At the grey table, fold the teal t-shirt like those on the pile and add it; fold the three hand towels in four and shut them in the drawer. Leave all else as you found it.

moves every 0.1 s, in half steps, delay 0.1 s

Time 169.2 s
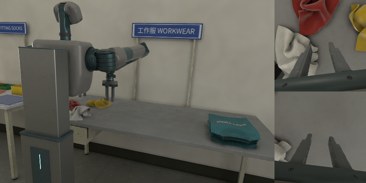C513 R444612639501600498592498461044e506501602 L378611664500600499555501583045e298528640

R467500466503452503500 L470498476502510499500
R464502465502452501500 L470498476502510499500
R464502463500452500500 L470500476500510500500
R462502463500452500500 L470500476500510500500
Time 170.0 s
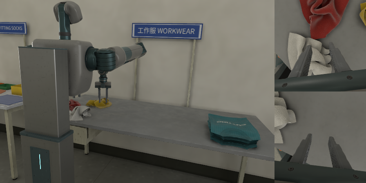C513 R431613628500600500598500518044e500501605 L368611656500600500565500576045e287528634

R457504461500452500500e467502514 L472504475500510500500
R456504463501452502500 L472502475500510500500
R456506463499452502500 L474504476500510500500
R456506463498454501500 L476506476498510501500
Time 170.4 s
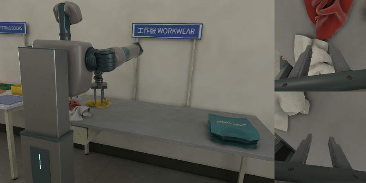C513 R423614622500600500589500545044e494502608 L363612652501600500569499572045e282528631

R456506465500454500500 L478508475500510500500
R457506467500454500500 L478508475500510500500
R457508469500454500500 L478508475500510500500
R457508469500456500500 L480508477500510500500e486496489
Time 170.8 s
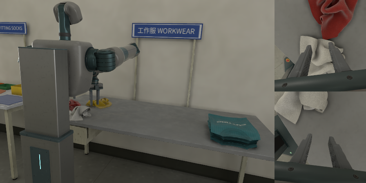C513 R415615616500600500574500568044e487503610 L359614649501600500573499568045e278529628

R460510472500456500500 L481508479501510502500
R461510474500458500500e458508513 L484508480501508502500
R461510476501458502500e457508511 L485510479500508500500
R462510478501458502500 L487510479500508500500
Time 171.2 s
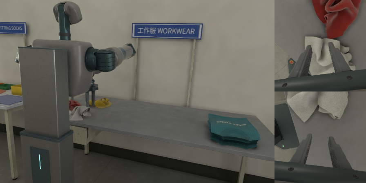C513 R408617612500600500554500584044e480504613 L356616646500600500577500564045e275528627

R465510479500460500500 L487510479500508500500
R465510481500462500500 L490510480500508500500
R468512484500464500500 L492512481500508500500
R469512486500464500500 L492512481500508500500
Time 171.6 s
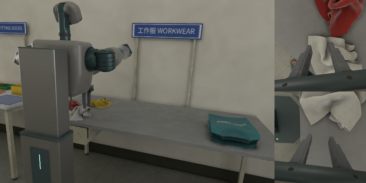C513 R402619609500600500533500594044e473506614 L353618642500600500580499560045e273529625

R472514490500466500500 L494514481500508500500
R472516490501466502500 L495518483500508500500
R474524491501468502500 L497524482500508500500
R475530493500470500500 L497530484500508500500
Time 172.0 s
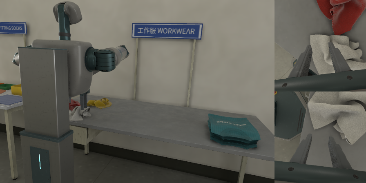C513 R397622608500600500513500599044e468509615 L352622640500600500583500556045e272531624

R477536494500472500500 L500536485500508500500
R478536496500474500500 L500540485500506500500
R480538496500476500500e482544503 L500542485500506500500
R482536497500478500500e492556500 L500540487500506500500
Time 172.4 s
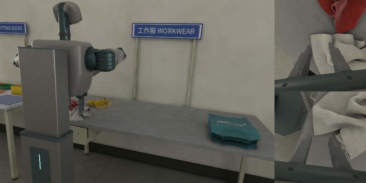C513 R393629608500600500497500600044e463514616 L352628638500600500585500553045e273534623

R484536496501480502500e494554500 L501538489500506500500
R484532496501482502500e494542500 L502534491500506500500
R487528498502482501500e489536499 L501530489
R489522497500486500500e491534498 L502524491502504499500
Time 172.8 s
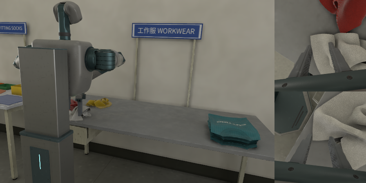C513 R390635607500600500485500599044e462522616 L352635636500600499587500550045e274537624

R493514498500490500500e499528498 L500514494
hold
hold
hold
